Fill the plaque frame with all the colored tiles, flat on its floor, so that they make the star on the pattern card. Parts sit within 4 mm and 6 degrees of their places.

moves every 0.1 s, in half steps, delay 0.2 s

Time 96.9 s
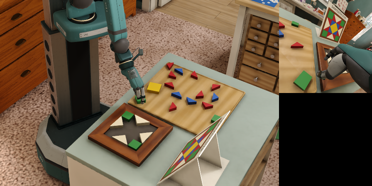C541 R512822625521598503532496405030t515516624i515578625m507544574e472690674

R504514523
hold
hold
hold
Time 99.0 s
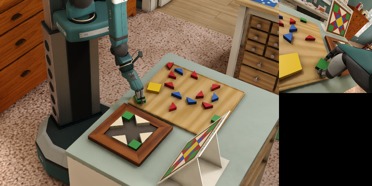C541 R513832631515599504542497409021t515522624i515573625m507544568e478696670

R505500503484460524500
R504500505483460523500
R504502505482460521500
R502502506480460520500
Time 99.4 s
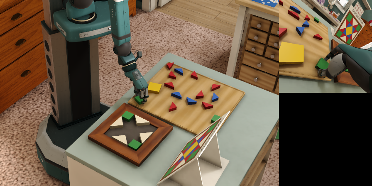C541 R514832631498600495566497425021t515522624i515573625m507544567e479695671

R502502506479462518500
R502502506476462518500
R502502506474462515500
R501502507471464515500
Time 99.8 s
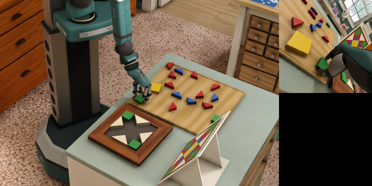C541 R514832631489597480582498443021t515522624i515573625m507544567e481696672

R501504507469464514500
R500504506468466512500
R498504507467470511500
R498504507470474508500
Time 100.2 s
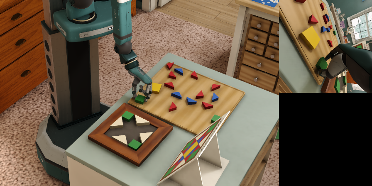C541 R514833632488588454595498470021t515522624i515573625m507544567e483698671

R500504506476480506500
R500502500491494502500
R500500497504504499500
R500498497509506498500
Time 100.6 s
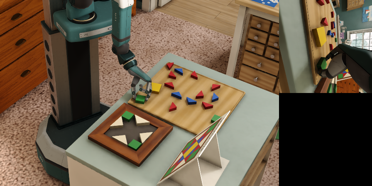C541 R514833632491579439599498483021t515523624i515573625m507544567e486701669

R500500500
hold
hold
R500482500i501494499m500500499
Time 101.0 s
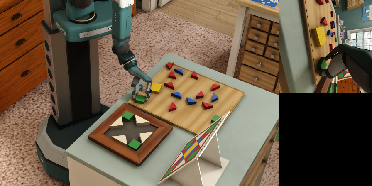C541 R514833632490581442598498480021t515522624i515573625m507544567e486701670

R499462498500500500500t500506499
R492438485500504500500i501493499m500501498
R482432468498508501500
R463452431497516500500
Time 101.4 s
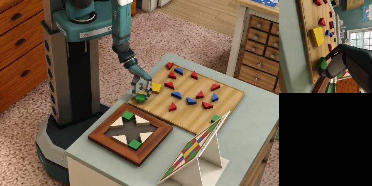C541 R513826631490581442598498480021t515522624i515573625m507544566e481694674

R447480397496524501500i501494499m500500499
R437496380496526501500
R433500375494526500500
R429500376493524501500
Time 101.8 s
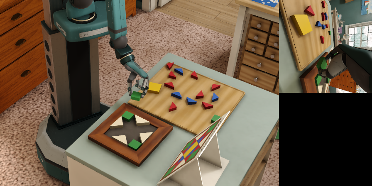C541 R504820613482580443594497466021t514522624i515572625m507545565e472691671

R429502376494522502500
R434512382494520502500
R440522396495516504500
R455528422495510504500
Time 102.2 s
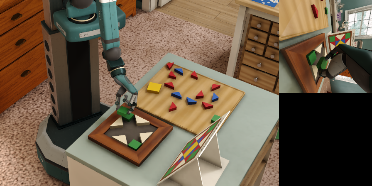C541 R491820589472578443588497452021t514522624i515572625m507545564e466697662

R471526451497506503500
R486516478
R493506492498500501500
hold
